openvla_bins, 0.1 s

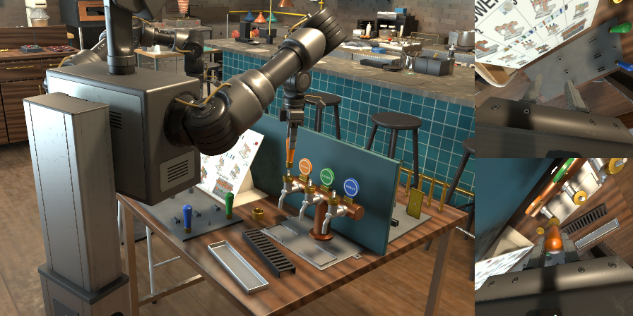R 173 -46 1510, -2 93 36, 9 36 -93, 30. L -163 -155 1792, -2 93 36, -10 36 -93, 44. Base. Camera 817, 2 -93 -36

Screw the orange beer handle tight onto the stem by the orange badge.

125 129 128 129 130 122 50 128 128 128 128 128 128 102 128 128 128
